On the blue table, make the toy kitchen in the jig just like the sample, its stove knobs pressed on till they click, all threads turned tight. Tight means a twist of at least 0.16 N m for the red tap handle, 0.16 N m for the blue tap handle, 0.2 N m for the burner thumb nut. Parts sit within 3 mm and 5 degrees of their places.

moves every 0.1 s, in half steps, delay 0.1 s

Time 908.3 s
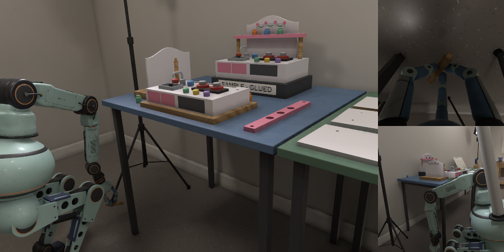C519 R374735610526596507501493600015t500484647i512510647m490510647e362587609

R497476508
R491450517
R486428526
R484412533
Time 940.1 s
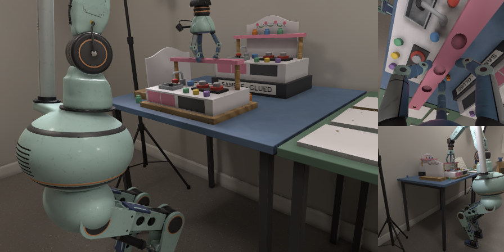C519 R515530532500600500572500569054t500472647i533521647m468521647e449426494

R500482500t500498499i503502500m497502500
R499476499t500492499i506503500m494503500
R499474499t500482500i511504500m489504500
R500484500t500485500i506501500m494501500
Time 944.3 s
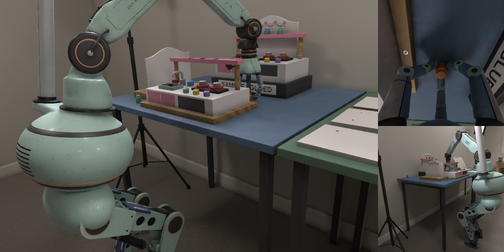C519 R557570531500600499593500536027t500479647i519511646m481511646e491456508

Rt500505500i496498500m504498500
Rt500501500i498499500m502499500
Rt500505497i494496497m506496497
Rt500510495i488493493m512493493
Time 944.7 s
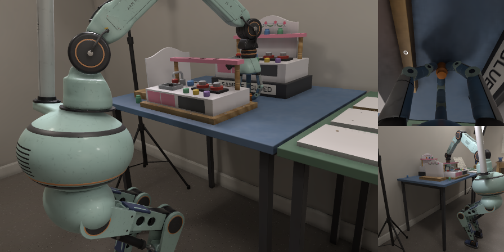C519 R557570531500600499593500536021t500483647i517510647m483510647e491455508

Rt500513493i483490490m516490490
R497488503i484491491
R493468504500496500500m515491492
R480444510500490500500
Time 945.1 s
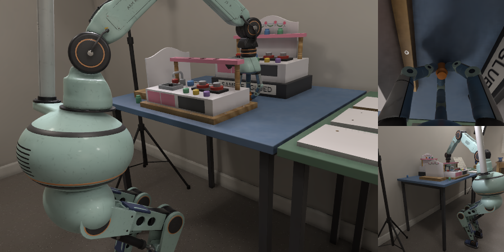C519 R557568531500600499593500536018t500484646i516509646m485509646e491455508

R464424520500482500500
R451408529500474500500
R446402533499472501500
R440398533499472501500
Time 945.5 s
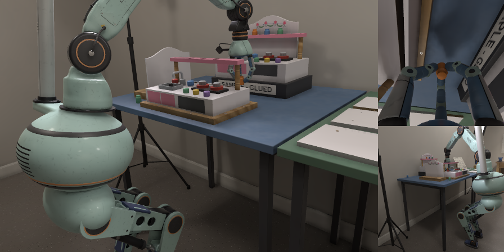C519 R548551536501600499587500550018t500484646i516509646m485509646e481445506

R441402530499472501500
R431406525500472503500
R418418517500476503500
R405430511499478501500
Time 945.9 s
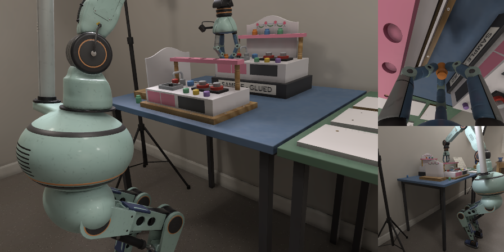C519 R534530542501600499574500567018t500484646i516509646m485509646e466435503

R398450507499478501500
R398468504500478503500
R406484501500480503500
R426500499500484503500
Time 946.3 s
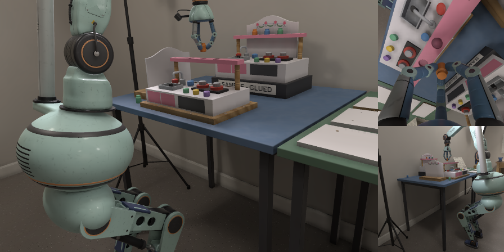C519 R512520543501600499562500578018t500484646i516509646m485509646e449426496

R450510499500488503500
R473514500
R490514501499498501500
R497512500
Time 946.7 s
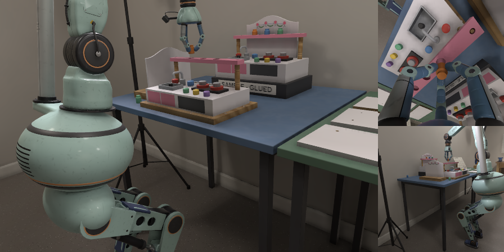C519 R503522543500600499557501582018t500484646i516509646m485509646e443424491

R500508500
R500504500
R500504500
hold
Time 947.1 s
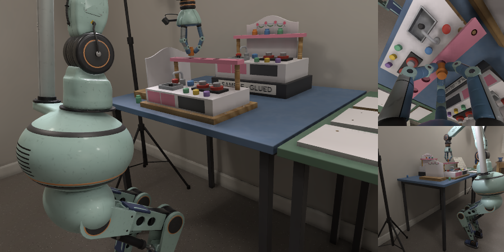C519 R503523543500600498556501583018t500484646i516509646m485509646e443424492

hold
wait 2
R501502499503500500500
R500506497
R499508496503500500500
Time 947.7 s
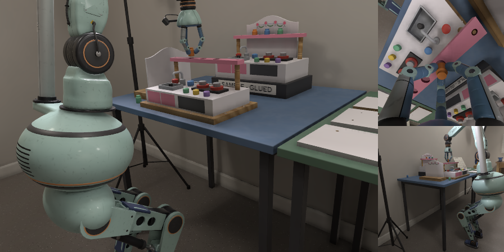C519 R503524543500600499556500583018t500484646i516509646m485509646e443424492

R499506499
R500504500
R500504500
R500504500t500511495i483492491
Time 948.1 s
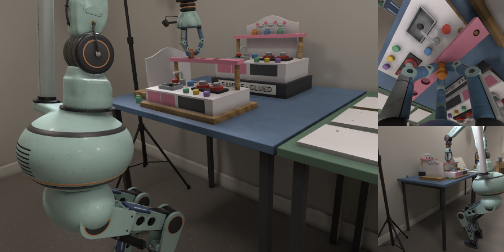C519 R503525543500600500556500583018t500484646i516509646m485509646e443424492

R500504500
R500506500
R500508500
R500508500
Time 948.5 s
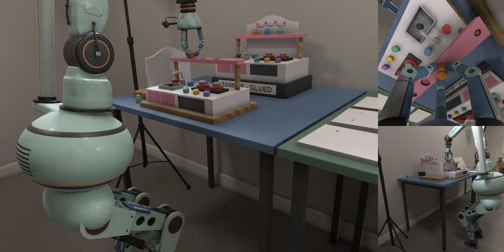C519 R503526543500600500556500583018t500484646i515509646m485509646e443424492

R500506500
R500504500
hold
R500500500
hold
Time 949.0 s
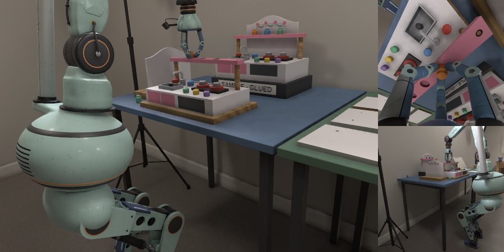C519 R503527543500600500556500583018t500484646i515509646m485509646e444424492

hold
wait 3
Rt500506498i492496496m508496496
Rt500501500i499500500m501500500
Rt500498500i502501500m498501500
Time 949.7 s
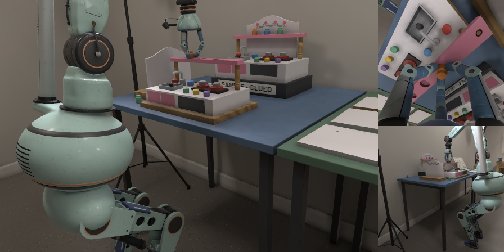C519 R503527543500600500556500583019t500484646i516509646m484509646e444424492

Rt500496500i503502500m497502500
Rt500491500i506503500m494503500
Rt500492500i507504500m493504500
Ri506503500m495503500
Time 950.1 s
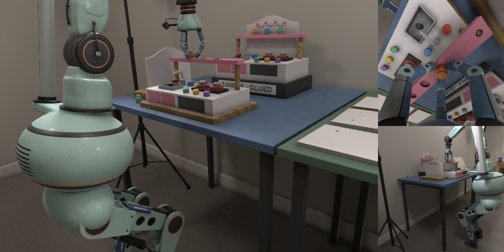C519 R503527543500600500556500583029t500478646i520512646m480512646e444424492

Ri505502500m496502500
R499488501i502501500m499500500
R496466501i500500501
R473462506i498499500m501499500
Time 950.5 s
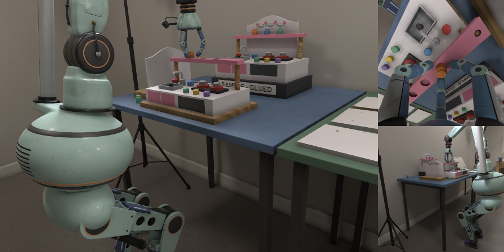C519 R503525543500600500556500583038t500474646i525514646m476514646e443424492

R434476517i498499500
R403490524500498500500
R384498524
R379494518
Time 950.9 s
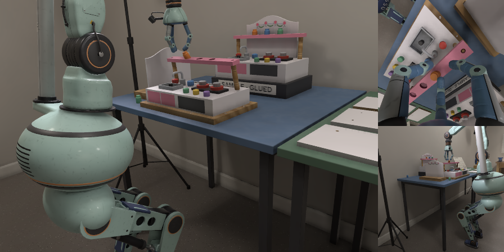C519 R486521547501600500556499583037t500474646i523513646m477513646e437422486

R382484510
R384488506
R386510506
R405548508
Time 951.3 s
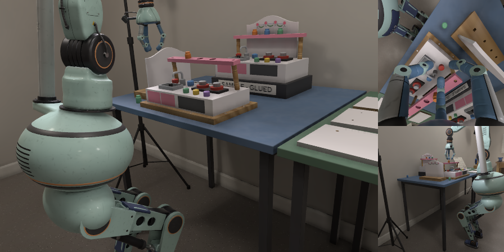C519 R461519549502600500556499583036t500474646i523513646m477513646e433421475

R436588513500498503500
R462612515
R472618514
R477614513
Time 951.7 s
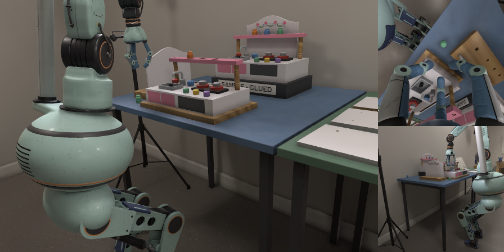C519 R448538552501600500555500584036t500474646i523513646m477513646e437422481

R480602510
R485578508
R491558505501498501500
R496538501
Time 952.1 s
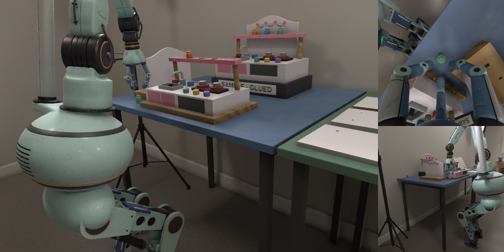C519 R444558554501600500555500584036t500474646i523513646m477513646e441425500

R499520501
R500508500
R500504500
hold
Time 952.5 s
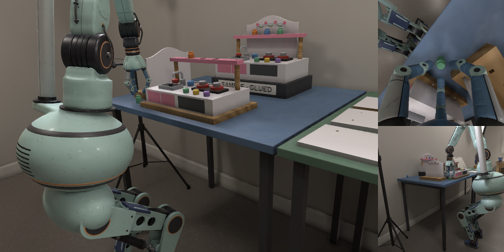C519 R443562554500600500554500584036t500474646i523513646m477513646e442427505

R500502500
hold
hold
hold
R500516500
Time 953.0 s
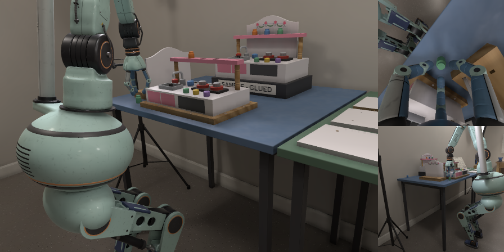C519 R443562554500600500554500584036t500474646i523513646m477513646e442427506

R499532501500502500500
R499534501
R499526501
R499514499
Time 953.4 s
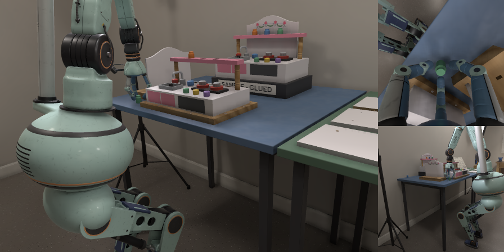C519 R443568554500600500555500584036t500474646i523513646m477513646e443429511

hold
hold
hold
Rt500504500i496498500m503498500
hold
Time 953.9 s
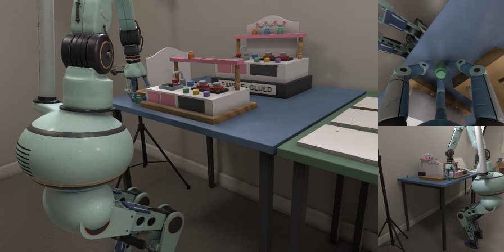C519 R443569554500600500555500584036t500474646i523513646m477513646e443430512

Rt500504500i496498500m503498500
Rt500504500i496498500m503498500
Rt500504500i496498500m503499500
Rt500504500i496498500m503499500
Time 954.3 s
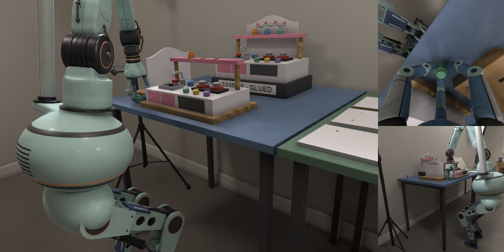C519 R443569554500600500555500584026t500480646i518511646m481511646e443430512

Rt500504500i496497500m504498500
Rt500505500i496497500
Rt500502499i497498498m502499499
Rt500506497i491495495m508495496
Rt500511494i485491491m514492492
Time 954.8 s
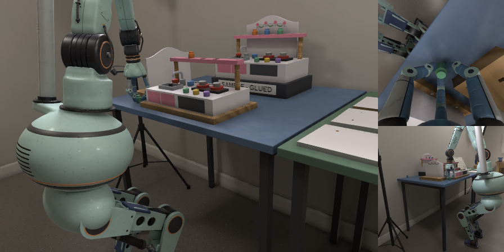C519 R443569554500600500555500584021t500483647i515509647m483510647e443430512

Rt500513494i484491491m516491492
R504488499t500512494m515492492
R509470495i485491492
R522448485500502500500
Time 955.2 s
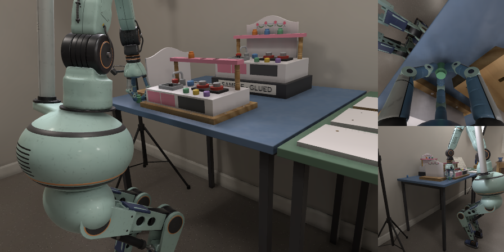C519 R443569554500600500555500584018t500484646i514509646m484509646e443430511

R542430472
R558418460500504500500
R564412458500504500500
R569410456499504499500
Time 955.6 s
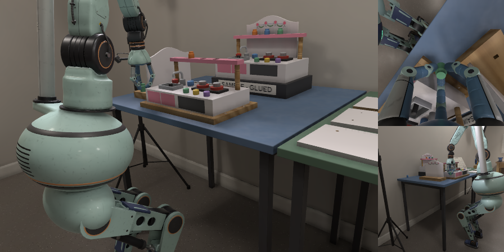C519 R452554549500600501556499583018t500484646i514508646m484509646e441424494

R570414455497504500500
R577420457497504500500
R588426457
R598440459497502497500
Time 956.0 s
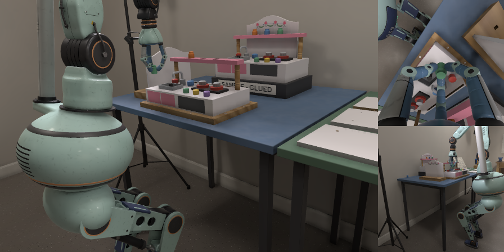C519 R467535539499600501559500581018t500484646i514508646m484509646e432421478

R604456462497504497500
R612464463
R615470463499502499500
R616478464499502499500
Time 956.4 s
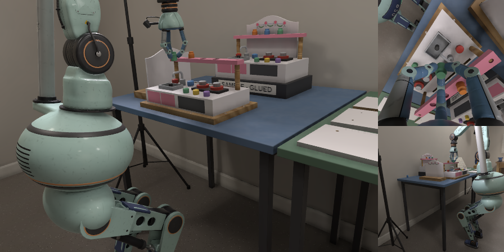C519 R489524531500600501560499580018t500484646i514508646m484510646e430421481

R616484464497502497500
R608488470497502497500
R596494472
R573502479499502499500i485492492m514491492
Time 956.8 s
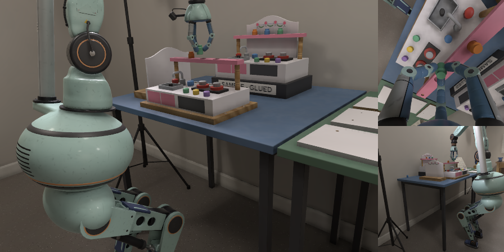C519 R514520523499600501561500579018t500484646i514508646m484510646e441423489

R552508485
R529512493
R511512498
R503512500
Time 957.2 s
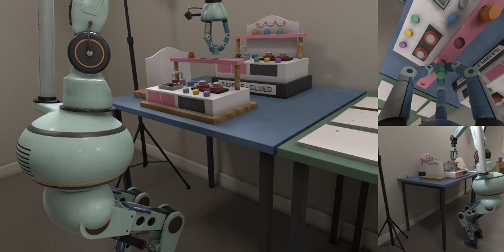C519 R525521520499600501562500578018t500484646i514509646m484509646e449425492

R499510501
R499506501
R500502500
R500502500
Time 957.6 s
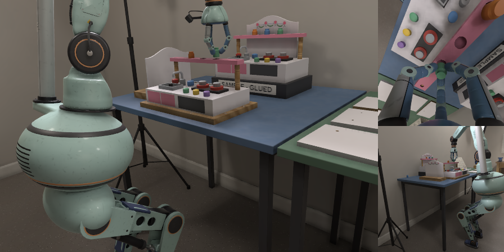C519 R525523520500600500562500578018t500484646i514509646m484509646e450426492

R500502500
hold
hold
R500502500
R499506501497500500500
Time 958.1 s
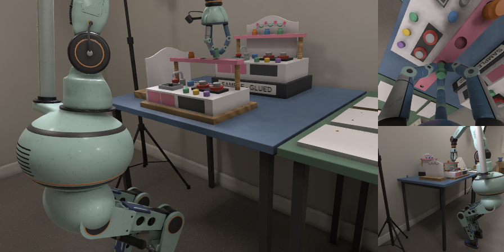C519 R525524520500600500562500578018t500484646i514509646m484509646e450426492

R499506501
R500506500
R500504500
R500504500
